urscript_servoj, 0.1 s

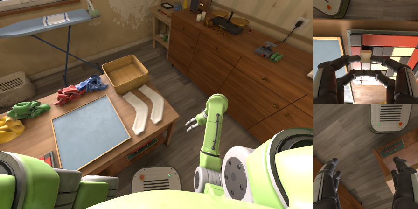R joints 17 -38 63 90 65 -154 -42, 359 -285 71, 0 0 -100, 0 100 0, 126, tips 18 -74 147, 18 74 147, -18 74 147, -18 -74 147. L joints 83 -12 39 91 128 147 -20, 157 571 56, 13 7 -99, -49 87 0, 20, tips 18 17 131, 18 -19 131, -18 -6 131, -18 6 130. Torso joints 689. Base. Camera 101 -4 743, 55 -4 -84, -8 -100 0
servoj([0.3046, -0.6636, 1.1026, 1.5709, 1.1430, -2.6934, -0.7326]) # right
rq_move(0) # right
set_thumb([0.018, -0.074, 0.147]) # right
set_index([0.018, 0.074, 0.147]) # right
set_middle([-0.018, 0.074, 0.147]) # right
set_ring([-0.018, -0.074, 0.147]) # right
servoj([1.4464, -0.2171, 0.6776, 1.5890, 2.2323, 2.5666, -0.3491]) # left
rq_move(215) # left
set_thumb([0.018, 0.017, 0.131]) # left
set_index([0.018, -0.019, 0.131]) # left
set_middle([-0.018, -0.006, 0.131]) # left
set_ring([-0.018, 0.006, 0.130]) # left
set_torso([0.689])
set_base([0.000, 0.000, 0.0000])

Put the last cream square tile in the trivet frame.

servoj([1.4556, -0.2216, 0.6820, 1.5846, 2.2255, 2.5679, -0.3614]) # left
rq_move(245) # left
set_thumb([0.018, 0.010, 0.127]) # left
set_index([0.018, -0.008, 0.126]) # left
set_middle([-0.018, 0.004, 0.125]) # left
set_ring([-0.018, -0.004, 0.125]) # left
set_base([0.000, 0.000, -0.0002])
